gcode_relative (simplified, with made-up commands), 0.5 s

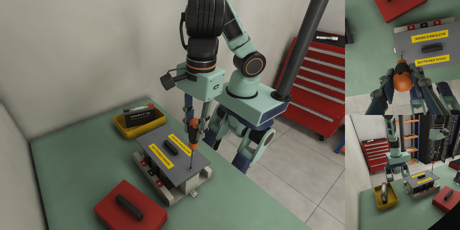R 477 188 285, -1 0 -100, 15 -99 0, 31. Base. Camera 747 485 636, -44 -66 -61, -83 55 0

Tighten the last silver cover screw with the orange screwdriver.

G91 G1 X-0.3 Y2.2 Z-0.1 A0.3 B-0.1 C-20.6 S0.0
